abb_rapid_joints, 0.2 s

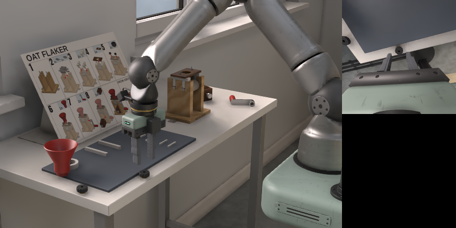R joints 13 43 59 113 -47 52 -99, 436 248 58, 0 0 -100, -17 -98 0, 40. Torso joints 514. Camera -352 1343 647, 51 -79 -33, -84 -55 1
MoveAbsJ [13.0,42.9,59.3,113.1,-47.4,52.5,-98.6], vmax, fine, tool0;
g_MoveTo 39.9;
Set_torso [514.3];

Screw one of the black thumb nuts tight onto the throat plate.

MoveAbsJ [11.4,44.6,56.9,113.6,-49.6,50.3,-97.0], vmax, fine, tool0;
